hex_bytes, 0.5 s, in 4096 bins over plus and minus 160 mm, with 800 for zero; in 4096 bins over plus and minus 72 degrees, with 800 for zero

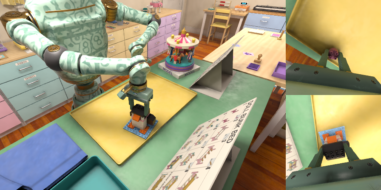R -24 475 497, 0 100 1, -86 -1 50, 63. L -50 572 912, -1 100 0, -29 0 -96, 31. Base. Camera 598, -1 62 78, 100 1 0

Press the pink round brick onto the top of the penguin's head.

80B80088A8008008008587FF7FA7FF800800800FFF800800800
